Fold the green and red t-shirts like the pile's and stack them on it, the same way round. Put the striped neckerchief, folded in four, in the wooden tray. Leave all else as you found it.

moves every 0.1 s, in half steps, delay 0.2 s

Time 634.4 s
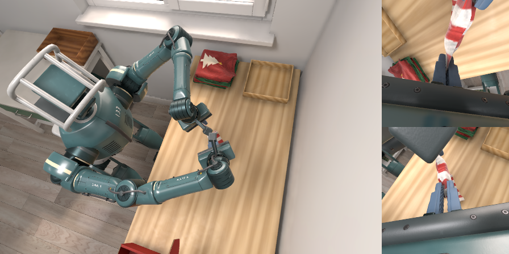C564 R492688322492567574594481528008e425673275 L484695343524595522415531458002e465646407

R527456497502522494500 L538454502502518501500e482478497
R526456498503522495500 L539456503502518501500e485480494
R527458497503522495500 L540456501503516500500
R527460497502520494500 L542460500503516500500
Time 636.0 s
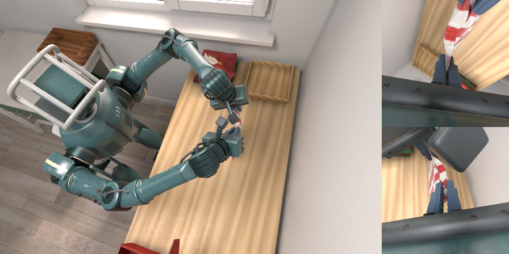C564 R512665321546561564589469466008e420662271 L516672342533594512406532508002e463643399

R517496500500520497500e491484496 L532498496501520498500
R517498500500522497500 L531498497501520498500
R516498501500522497500 L531496497501520498500
R516498501500522497500 L531498495501520498500
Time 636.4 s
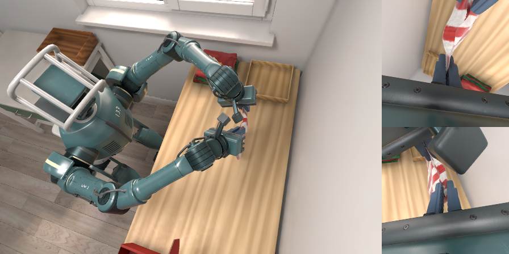C564 R515664320557560556581467452008e418660269 L523672342535593508408533522002e464644398

R515498503500522497500 L531498495503520500500
R513498502500522497500 L531498495503520500500
R512498501498520496500 L528498495501520498500
R512498501500518497500 L525500496501518498500
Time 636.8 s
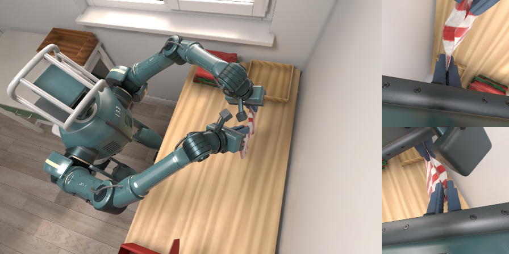C564 R519664321567559546572465440008e417656269 L529671341536593504412533536002e465646395

R510498502500516497500 L522500496501516498500
R506500502500512497500 L515500496501510498500
R504500501498508499500 L508500499500506500500
R503500500500504500500 L504500498500504500500
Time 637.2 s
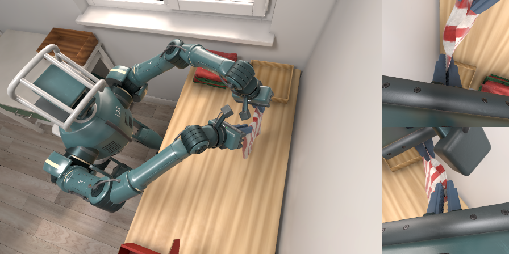C564 R521664321573558536563464431008e416653271 L534671339537593500418533547002e466648392

hold
L500500500
hold
hold
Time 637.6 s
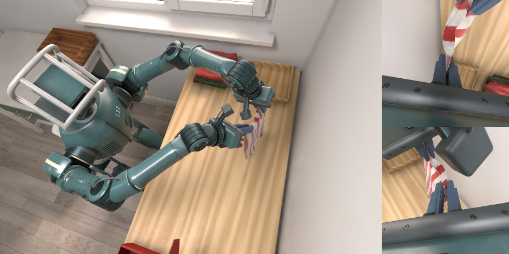C564 R522664321574558534561464430008e416652272 L535671339538593499419533548002e466648391

hold
L500498500
hold
hold
